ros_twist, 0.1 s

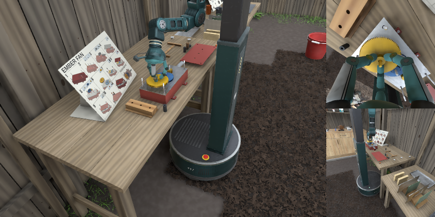R 156 345 929, 1 1 -100, 24 -97 0, 19, tips 0 -18 152, 15 9 152, -16 9 152. Base. Camera -361 1184 1543, 39 -66 -64, -88 -46 -6

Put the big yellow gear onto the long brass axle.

twist: {linear: {x: 0.000, y: -0.001, z: -0.023}, angular: {x: 0.00, y: 0.00, z: 0.00}}
gripper: {position: 0.005}
thumb: {thumb_x: 0.000, thumb_y: 0.000, thumb_z: 0.000}
index: {index_x: 0.000, index_y: 0.000, index_z: 0.000}
middle: {middle_x: 0.000, middle_y: 0.000, middle_z: 0.000}
cmd_vel: {linear: {x: 0.000, y: 0.000}, angular: {z: 0.00}}
